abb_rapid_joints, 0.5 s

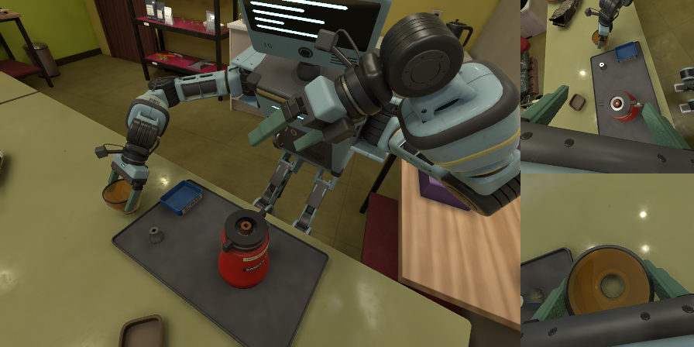R joints 106 49 -75 99 -128 73 54, 654 -285 62, 57 -4 -82, -6 -100 0, 98. L joints 139 43 -63 90 -63 88 -54, 520 151 403, 21 -63 -75, -86 24 -44, 110. Torso joints 338. Base. Camera 821 310 633, -62 -40 -67, -60 80 7
T_ROB_R: MoveAbsJ [106.2,49.4,-75.0,99.2,-127.6,73.1,54.4], vmax, fine, tool0;
T_ROB_R: g_MoveTo 98.2;
T_ROB_L: MoveAbsJ [139.4,43.2,-62.7,90.1,-63.3,88.0,-54.1], vmax, fine, tool0;
T_ROB_L: g_MoveTo 110.0;
Set_torso [337.8];
Set_base [0.0,0.0,0.0];

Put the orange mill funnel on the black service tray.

T_ROB_R: MoveAbsJ [106.1,49.4,-75.0,99.1,-127.5,72.9,54.3], vmax, fine, tool0;
T_ROB_R: g_MoveTo 96.0;
T_ROB_L: MoveAbsJ [146.1,29.6,-79.5,77.3,-64.0,97.2,-61.0], vmax, fine, tool0;
Set_base [0.0,-0.1,0.0];
